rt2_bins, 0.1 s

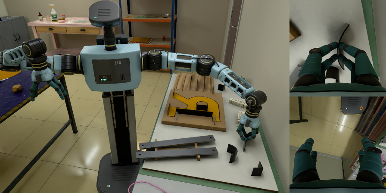R 337 -269 326, 0 0 -100, 0 100 0, 112, tips 19 -66 131, 19 66 131, -19 66 131, -19 -66 131. L 397 664 59, 0 0 -100, 70 72 0, 0, tips 18 8 130, 19 -6 130, -19 -6 131, -19 8 131. Base. Camera 1200 128 794, -86 4 -50, 6 100 -3

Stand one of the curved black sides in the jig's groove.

0 128 128 128 128 128 128 0 128 128 128 128 128 128 128 128 128 128 128 128 128 128 134 128 128 128 255 128 128 128 128 128 128 128 128 128 128 128 128 128 128 128
